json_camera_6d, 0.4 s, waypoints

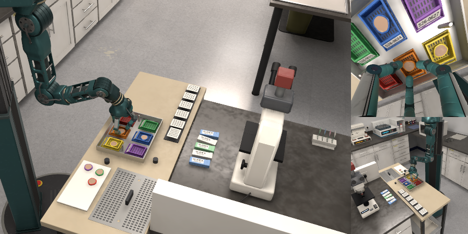R -240 46 1735, -8 75 66, -97 10 -23, 36, tips 0 -26 152, 23 13 152, -23 13 152. Base. Camera 2136, 8 -74 -66
{"arm": {"position": [-0.240, 0.046, 1.735], "rotation": [0.238, 0.660, -0.713, -0.968, 0.100, -0.230], "gripper": 0.036, "thumb": [0.000, -0.026, 0.152], "index": [0.023, 0.013, 0.152], "middle": [-0.023, 0.013, 0.152]}, "base": [0.000, 0.000, 0.000]}

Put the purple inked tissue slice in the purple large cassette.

{"arm": {"position": [-0.248, 0.045, 1.714], "rotation": [0.229, 0.661, -0.714, -0.970, 0.094, -0.224], "gripper": 0.042, "thumb": [0.000, -0.029, 0.152], "index": [0.026, 0.014, 0.152], "middle": [-0.025, 0.014, 0.152]}, "base": [0.000, 0.000, 0.000]}
